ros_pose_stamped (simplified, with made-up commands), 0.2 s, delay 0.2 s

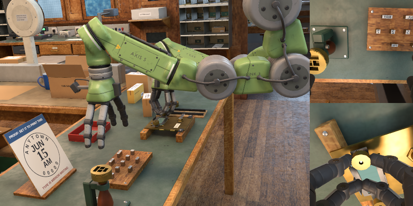R 505 -218 62, 6 21 -98, -95 31 0, 18, tips 18 -17 147, 18 17 146, -18 7 143, -18 -5 143. L 483 285 185, 0 0 -100, 0 -100 0, 126, tips 18 74 147, 18 -74 147, -18 -74 147, -18 74 147. Base. Camera 55 1064 535, 33 -89 -30, -94 -33 -7
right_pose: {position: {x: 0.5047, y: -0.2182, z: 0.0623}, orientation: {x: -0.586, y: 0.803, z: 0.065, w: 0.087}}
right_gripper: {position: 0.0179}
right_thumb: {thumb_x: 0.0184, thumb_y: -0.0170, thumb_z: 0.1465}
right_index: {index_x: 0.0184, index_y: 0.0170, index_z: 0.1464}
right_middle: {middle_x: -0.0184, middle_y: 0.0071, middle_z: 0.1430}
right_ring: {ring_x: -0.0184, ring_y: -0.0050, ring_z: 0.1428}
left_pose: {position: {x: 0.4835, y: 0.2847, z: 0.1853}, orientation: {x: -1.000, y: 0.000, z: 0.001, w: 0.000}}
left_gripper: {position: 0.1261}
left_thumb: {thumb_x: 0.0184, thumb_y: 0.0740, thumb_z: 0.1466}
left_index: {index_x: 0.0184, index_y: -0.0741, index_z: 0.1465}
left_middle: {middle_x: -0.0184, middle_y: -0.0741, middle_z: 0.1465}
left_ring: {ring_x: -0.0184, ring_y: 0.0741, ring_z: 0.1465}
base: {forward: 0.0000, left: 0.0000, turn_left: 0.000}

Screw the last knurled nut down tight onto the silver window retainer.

right_pose: {position: {x: 0.5151, y: -0.2288, z: 0.0628}, orientation: {x: -0.149, y: 0.983, z: 0.013, w: 0.110}}
right_gripper: {position: 0.0038}
right_thumb: {thumb_x: 0.0183, thumb_y: -0.0086, thumb_z: 0.1436}
right_index: {index_x: 0.0184, index_y: 0.0064, index_z: 0.1424}
right_middle: {middle_x: -0.0184, middle_y: 0.0084, middle_z: 0.1430}
right_ring: {ring_x: -0.0184, ring_y: -0.0065, ring_z: 0.1433}
left_pose: {position: {x: 0.4834, y: 0.2847, z: 0.1854}, orientation: {x: -1.000, y: 0.000, z: 0.001, w: 0.000}}
base: {forward: 0.0001, left: 0.0000, turn_left: 0.000}
